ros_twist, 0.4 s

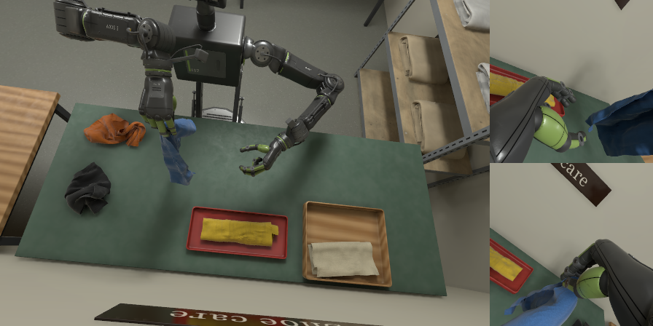R 505 -16 431, 30 2 -95, 95 9 30, 0, tips 16 42 125, 23 48 125, 6 49 126, -10 43 56, -22 42 51. L 486 194 231, 8 -97 -24, -100 -8 0, 51, tips 15 -14 124, 23 -80 125, 6 -80 125, -10 -41 66, -21 -39 59. Base. Camera 780 164 1005, -34 4 -94, -9 99 8

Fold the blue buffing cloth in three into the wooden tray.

right_twist: {linear: {x: 0.008, y: 0.002, z: 0.000}, angular: {x: 0.00, y: 0.00, z: 0.44}}
right_gripper: {position: 0.000}
right_thumb: {thumb_x: 0.000, thumb_y: 0.000, thumb_z: 0.000}
right_index: {index_x: 0.000, index_y: 0.000, index_z: 0.000}
right_middle: {middle_x: 0.000, middle_y: 0.000, middle_z: 0.000}
right_ring: {ring_x: 0.000, ring_y: 0.000, ring_z: 0.000}
right_little: {little_x: 0.000, little_y: 0.000, little_z: 0.000}
left_twist: {linear: {x: -0.011, y: -0.031, z: 0.029}, angular: {x: -0.07, y: 0.00, z: 0.04}}
left_gripper: {position: 0.042}
left_thumb: {thumb_x: 0.000, thumb_y: 0.002, thumb_z: 0.000}
left_index: {index_x: 0.002, index_y: 0.003, index_z: 0.000}
left_middle: {middle_x: 0.000, middle_y: 0.005, middle_z: 0.000}
left_ring: {ring_x: 0.000, ring_y: 0.000, ring_z: 0.001}
left_little: {little_x: 0.001, little_y: 0.001, little_z: 0.003}
cmd_vel: {linear: {x: 0.000, y: 0.000}, angular: {z: 0.000}}
